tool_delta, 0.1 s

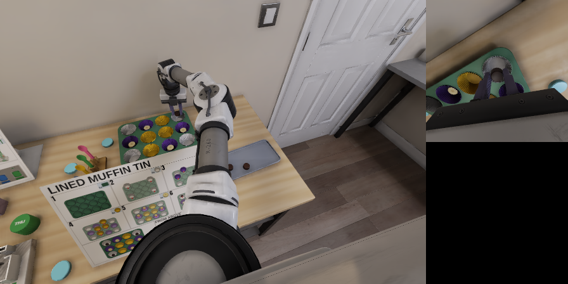R -175 605 657, 0 100 0, 100 0 8, 27. Base. Head -16 52. Camera 669, 0 79 61, 100 0 0

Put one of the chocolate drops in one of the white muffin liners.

R500500506500500500498 B500500500
